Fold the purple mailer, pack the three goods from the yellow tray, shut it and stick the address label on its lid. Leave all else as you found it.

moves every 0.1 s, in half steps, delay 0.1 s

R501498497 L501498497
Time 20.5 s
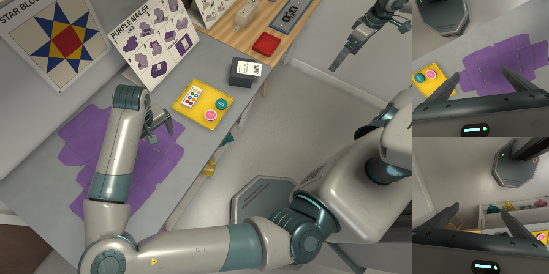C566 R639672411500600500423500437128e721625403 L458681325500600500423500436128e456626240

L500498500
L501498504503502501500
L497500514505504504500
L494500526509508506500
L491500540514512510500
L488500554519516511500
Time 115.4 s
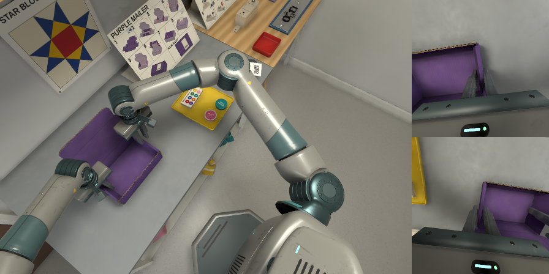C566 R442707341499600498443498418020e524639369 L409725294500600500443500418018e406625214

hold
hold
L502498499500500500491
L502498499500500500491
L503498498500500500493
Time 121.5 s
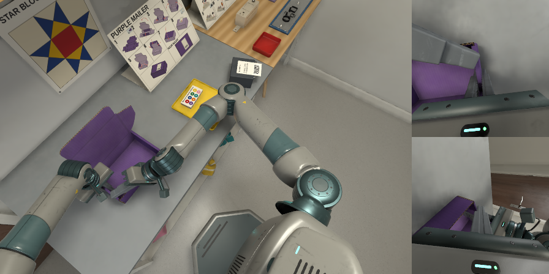C566 R421705285421553470450415481000e528680370 L409728294500600500443500418009e406627215

hold
hold
R497506499
R496514501501502502500e499506498
R496522501e499514496
R497524499
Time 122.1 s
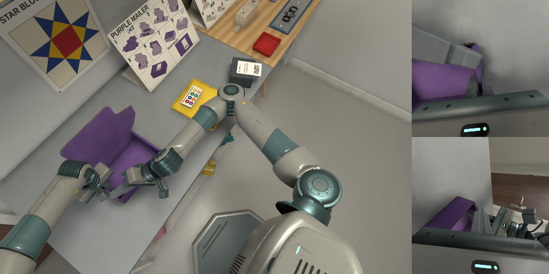C566 R420706285421553470450415481000e528681370 L409728293500600500443500418009e406627215

R498524501
R500526500
R500526500
hold
hold
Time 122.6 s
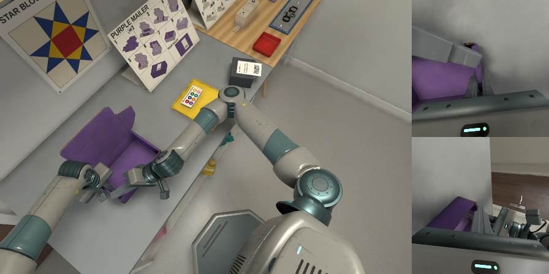C566 R420708285419551470453414481000e529683369 L409728293500600500443500418009e406627215

hold
hold
R500522500
hold
hold
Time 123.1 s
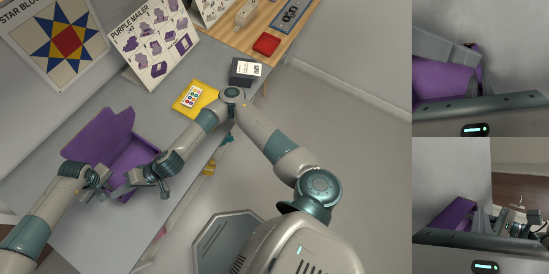C566 R420708285419551470453414481000e529684369 L409728293500600500443500418009e406627215

hold
hold
hold
hold
hold
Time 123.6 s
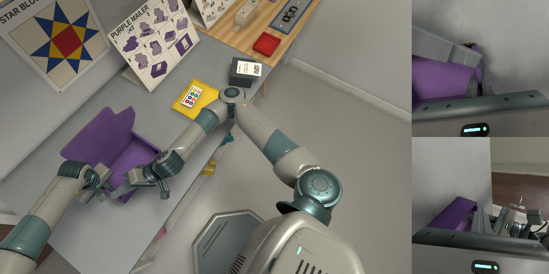C566 R420708285419551470453414482000e529684369 L409728293500600500443500418009e406627215

hold
hold
L502494499500500500515
hold
L502494499
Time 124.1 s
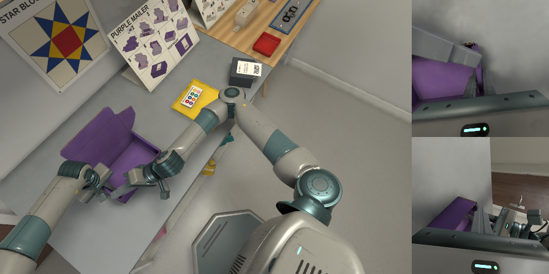C566 R420708285419551470453414482000e529684369 L409728294500600500443500418024e406627215

hold
hold
R504506502
R511480505
R526466528503498491500
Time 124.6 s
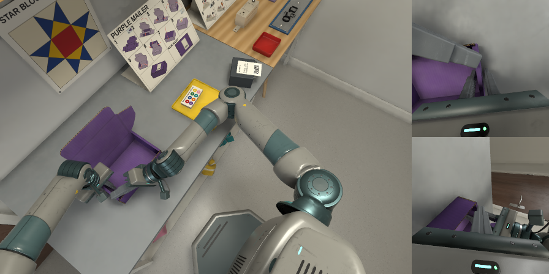C566 R420708286419551470452414482000e529684369 L409728293500600500443500418024e406627215

R550460563505496489500
R565464586508494490500e583416555
R571476594508494490500e597422555
R555486574506494491500e577440539
R533492545e549468522
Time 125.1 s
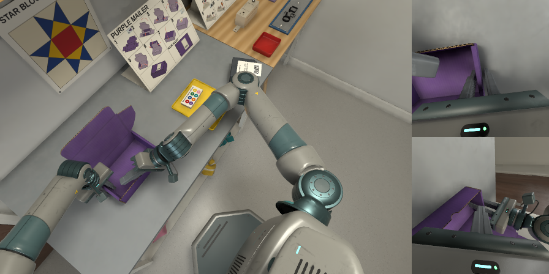C566 R429702299423557470448418477000e539672377 L409727294500600500443500418024e406627215

hold
hold
hold
hold
R520480525502500499540 L503466498
R538464556501504497540 L503432498
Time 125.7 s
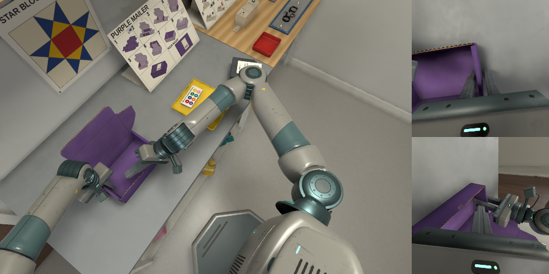C566 R432702303425559470446419476000e546668380 L409728294500600500443500418024e406627215

R559462595502514484540 L506400498
R573474622503528472528e579432521 L507388496500496500500e515446483
R581490641505540458500e566424516 L504386488502484499500e514444474
R583504651506548448500e553426510 L497390478504470495500e512444461
R585510658506552445500e542432505 L491400465506452491500
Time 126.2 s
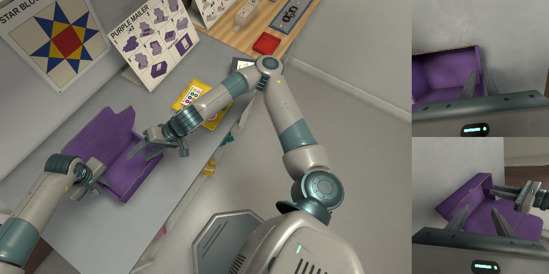C566 R442697321430568479435427482067e559658384 L409711293500600500445500416024e408618211

R589512660507552442500 L485412457508440490500
R589512660506552445500 L478428452508430490500
R590510659507548447500 L471442454506426491500
R589512660507546449500 L463458460502424492500e503480454
R589514660507544454500 L457472464499424491500e503484469
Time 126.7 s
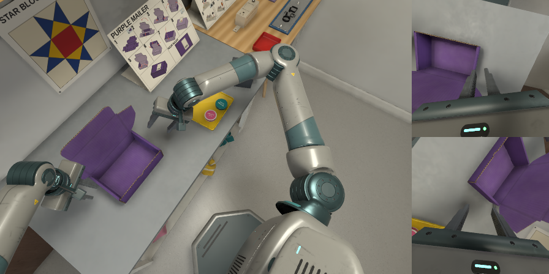C566 R459699352456590502411456506067e567647385 L406694286504600506482507402024e409610198

R588514658506542455500 L450482469497424492500e504488478
R588514658507540457500 L448486470497424492500e501496480
R586512656507540457500 L446488474498424494500e492514481
R583510651506538459500 L445490479497424492500e489518491
R576510634506534462500 L440494497496424493500
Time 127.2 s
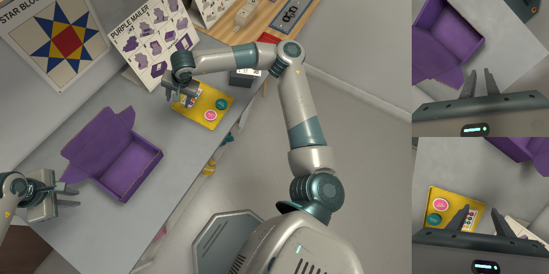C566 R476702384487598513407483531067e569643384 L397690280506600508534506406024e410607191

R562508610506528469500 L439496517496424493500
R544506572505520479500 L441496538497428495500
R524502539 L446496549497434495500
L464498539498454497500
L479498522e499516537
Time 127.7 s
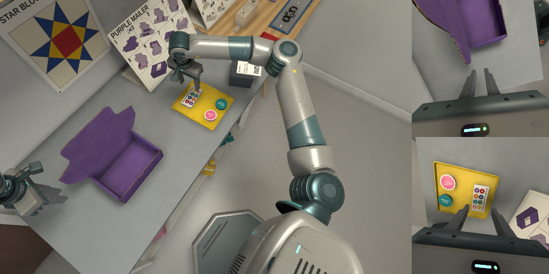C566 R487704404508598516412499548067e567642384 L385689283507599509576501435024e409610197

R502498499502500499500 Le497514517
hold
hold
hold
R501526497
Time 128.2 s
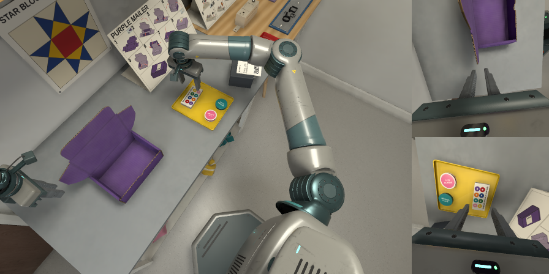C566 R487704405509598517412500548067e566642384 L382689286506599509583500444024e409611201

R502552496
R504576495
R504584495e495536503
R504578495e492534503
R502568496e494530502
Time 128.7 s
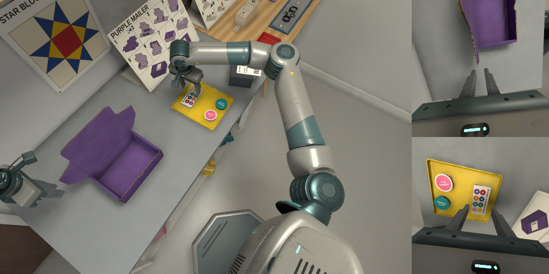C566 R487714404509598517412500548067e566646385 L382689286506599509583500444024e409611201

R502558496e491526501
R501552497
R501536497
hold
hold
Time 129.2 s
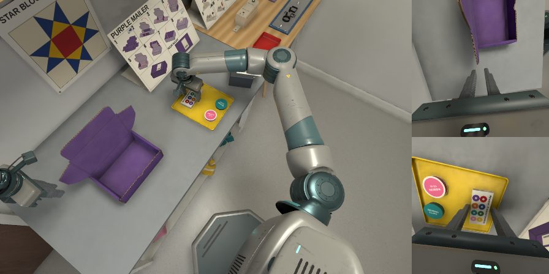C566 R488726404509598517412500548067e566651385 L382689286506599509583500444024e409611201

hold
hold
R502498499500500500477
hold
hold
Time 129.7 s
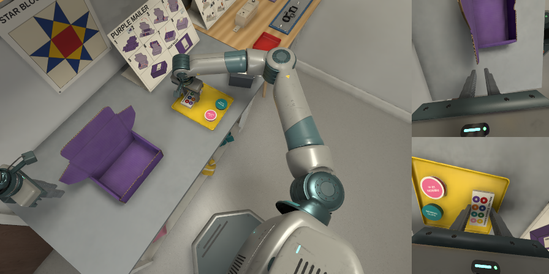C566 R488727404509598517412500548055e566652385 L382689286506599509583500444024e409611201

hold
R501478497
R501444497
R501408497
R502386499
R497380488500492500500
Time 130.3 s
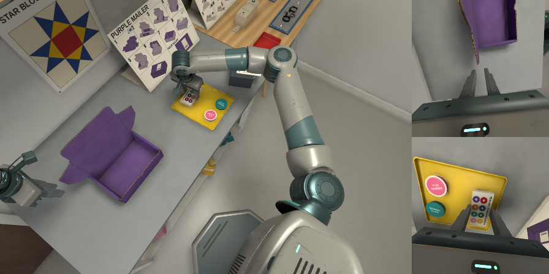C566 R488721404509598517412500548054e567649385 L382689286506599509583500444024e409611201

R485382471500474500500
R474402450502454499500
R463432431502436499500
R458462420501426497500e477480494
R453482413499420498500e475490495
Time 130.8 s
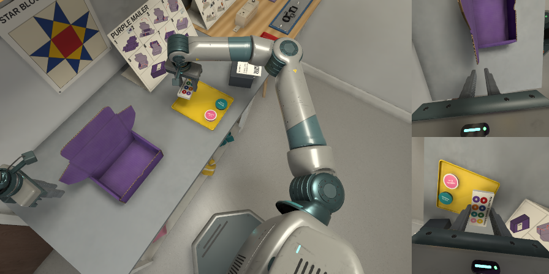C566 R484700398505598519404499530054e566640384 L382689286506599509583500444024e409611201

R451492410499420498500e475492495
R449494407500418500500
R442496397500418500500
R433496383500418500500
R421500372498426501500
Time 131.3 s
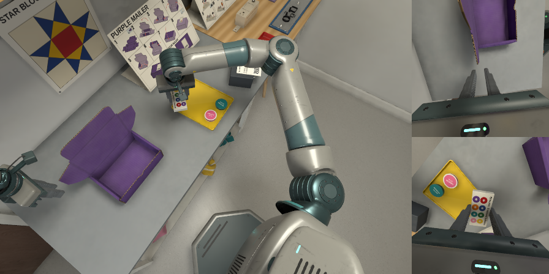C566 R474698381495598519403500475054e561638383 L382689286506599509583500444024e409611201

R411502362498436501500e404498476
R402504359498448501500e388494467
R398506356500460500500e373492455
R396506358500470500500
R396508358500476500500
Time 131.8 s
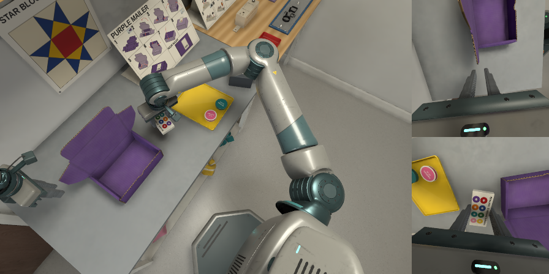C566 R457699355488598515423500436054e543637378 L382689286506599509583500444024e409611201

R396508358498478501500
R396508360498478501500
R396506360499478503500
R396506360499476503500
R404506369499478503500
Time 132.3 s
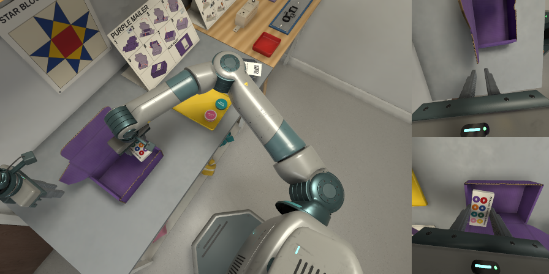C566 R436701327487598513434501425054e517637364 L382689286506599509583500444024e409611201

R417506385501480502500
R440504415
R466500450499492503500
hold
hold
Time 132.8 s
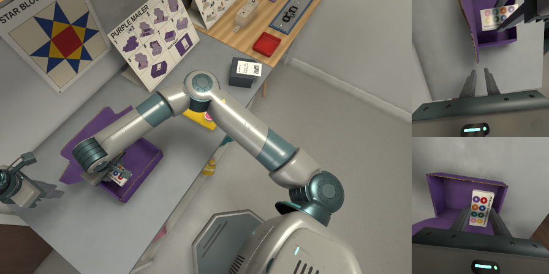C566 R420702306485598511443501418054e499638348 L381689286506599509583500444024e409611201

R502498499
hold
R500502500
R491524508
R483550514
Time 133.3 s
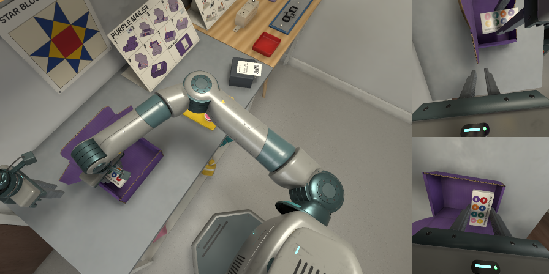C566 R419702305484598510444500417054e499638348 L381689286506599509583500444024e409611201

R480574516e486542493
R482586512
R488586508
R498582504
R501570502
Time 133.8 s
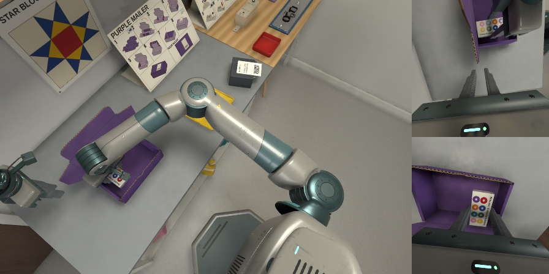C566 R415716307484598510444500417054e497645347 L381689286506599509583500444024e409611201

R503558501
R503536501
R503520501
hold
hold
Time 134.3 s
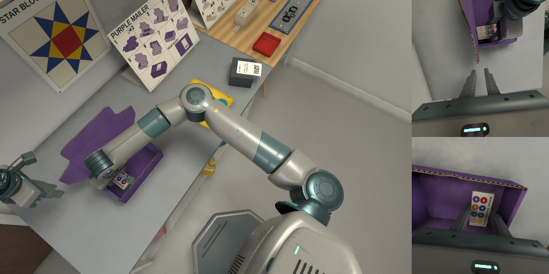C566 R415727308484598511444500417054e497652347 L381689286506599509583500444024e409611201

hold
hold
hold
hold
R504496502
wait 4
R502498499500502500514
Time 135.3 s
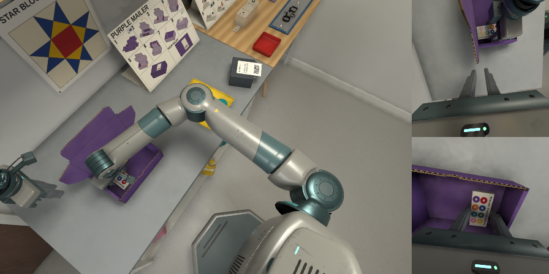C566 R415727308484598511444500417054e497652348 L381689286506599509583500444024e409611201

hold
hold
hold
R503478501
R504444499
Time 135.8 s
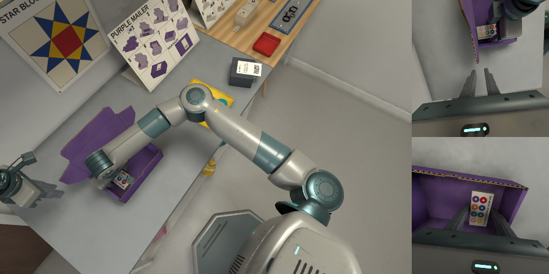C566 R415727308484598511443500418068e497652347 L381689286506599509583500444024e409611201

R503406501
R504382499
R512376507
R527382515
R555406538
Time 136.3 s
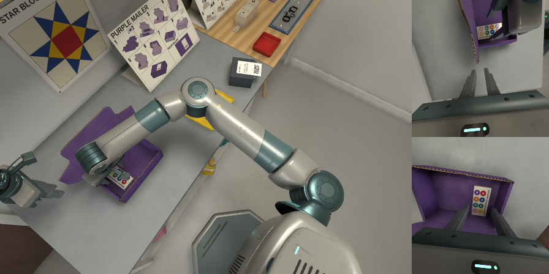C566 R416711308484598511443500418068e498643347 L382689286506599509583500444024e409611201

R585438568
R609468593500502500500
R625486606
R630494610
R630494610501504497500
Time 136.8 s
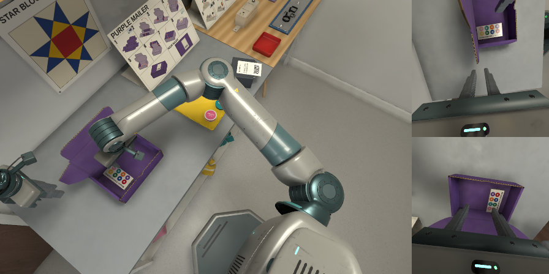C566 R431699321483598511443500418068e513636361 L382689286506599509583500444024e409611201

R630496610e635504578
R630496610
R633496611499504498500
R633496611
R633500608500506500500
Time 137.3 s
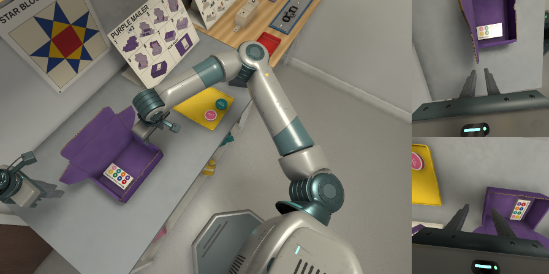C566 R456698343484598511441500419068e541637377 L382689286506599509583500444024e409611201

R635504604502506499500e652520535
R640508596502508499500e655520526
R643512590501510497500e657524517
R647518582499514498500e659524506
R648524579499516498500
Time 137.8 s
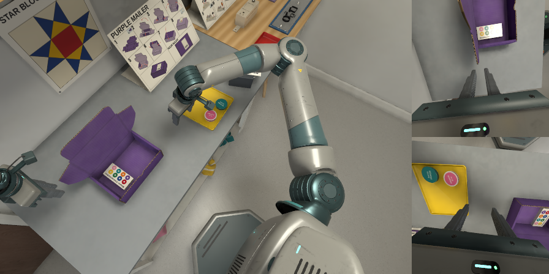C566 R483699364484598512438500422068e573641384 L382689286506599509583500444024e409611201

R639524570501514497500
R621520561502512499500
R590514543502510499500
R553508525
R523502509
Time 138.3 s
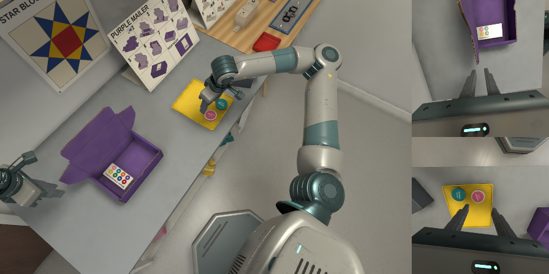C566 R508703378485598513431500428068e602647383 L382689286506599509583500444024e409611201

hold
hold
hold
hold
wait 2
R499496496
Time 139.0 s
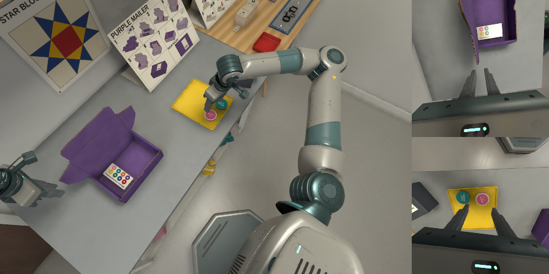C566 R511704379486598514430500429068e604647382 L382689286506599509583500444024e409611201

hold
hold
hold
R496526498500500500503
R492554498
R489578498
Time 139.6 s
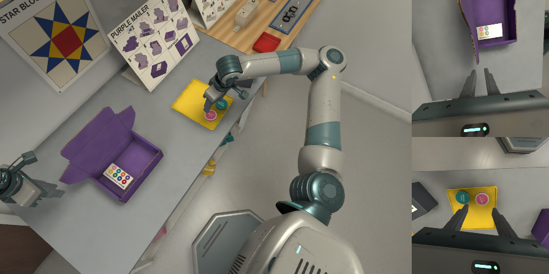C566 R511705379486598514430500429071e604647382 L382689286506599509583500444024e409611201

R489584498
R493578497
R496568498e489518502
R498560497
R501552497
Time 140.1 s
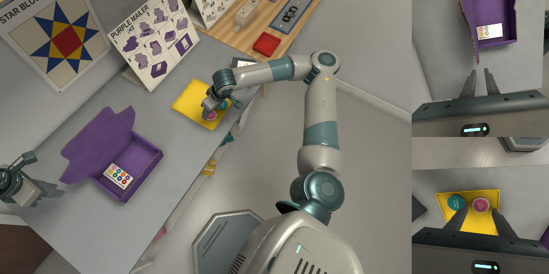C566 R509721379487598514430500429071e602653383 L382689286506599509583500444024e409611201

R501536497
hold
hold
hold
R501498497
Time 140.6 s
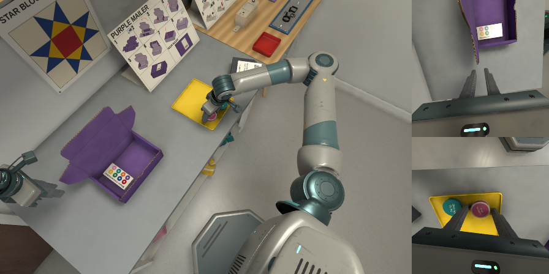C566 R509727379486598514430500429071e602655383 L382689286506599509583500444024e409611201

hold
R501498497500500500475
hold
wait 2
R501478497
R501446497
